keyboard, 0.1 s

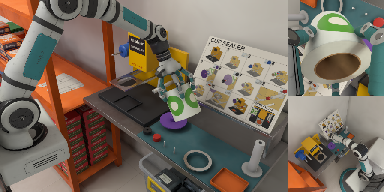R 141 562 926, 38 89 -25, -13 32 94, 117, tips 0 -67 147, 62 -21 147, 40 53 147, -39 53 147, -61 -20 147. Base. Camera 1619, 0 53 85, 100 0 0

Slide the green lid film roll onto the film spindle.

> a17 r3 w13 k3 q5 l1 x14
